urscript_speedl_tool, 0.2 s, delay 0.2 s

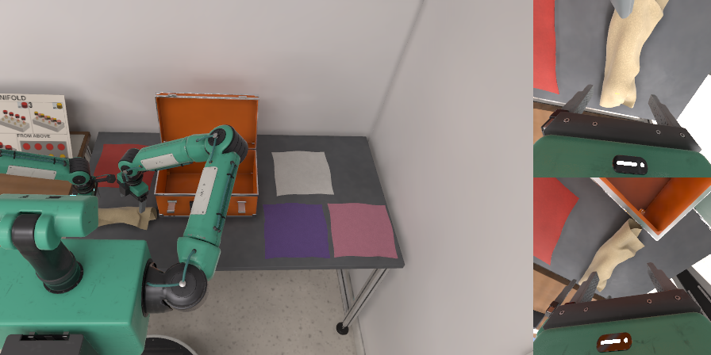R -400 1200 850, -16 98 -6, 78 9 -62, 90. L -546 1245 846, 0 100 -1, 13 -1 -99, 103. Base. Camera 1329, 6 77 64, 100 -8 0

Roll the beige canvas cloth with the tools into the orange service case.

speedl(in_tool([0.000, -0.013, 0.021, 0.10, -0.09, 0.71]), a=5) # right
rq_move(25) # right
speedl(in_tool([0.000, 0.000, 0.000, 0.00, 0.00, 0.00]), a=5) # left
rq_move(16) # left
set_base([0.000, 0.000, 0.00])
